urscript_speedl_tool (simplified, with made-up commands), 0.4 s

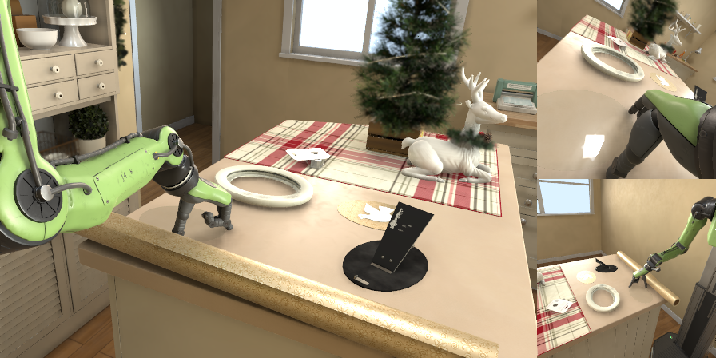R -99 433 754, -4 100 6, 79 -1 61, 71, tips 15 -13 123, 15 103 125, 6 44 74, -10 40 66. Camera 443, 2 39 92, 100 -5 0

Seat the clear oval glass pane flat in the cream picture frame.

speedl(in_tool([0.000, 0.000, 0.000, 0.00, 0.00, 0.00]), a=5)
rq_move(63)
set_thumb([0.000, 0.000, 0.000])
set_index([0.002, 0.004, -0.002])
set_middle([0.000, 0.000, 0.000])
set_ring([0.000, 0.000, 0.000])
